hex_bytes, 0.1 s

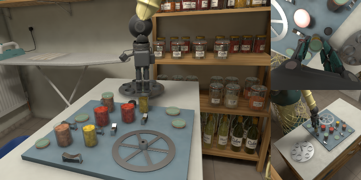R 14 275 727, -1 100 0, 0 0 100, 42. Base. Camera 410, -2 37 93, 100 6 0

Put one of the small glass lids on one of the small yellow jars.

80080284A800800800B3D800800800
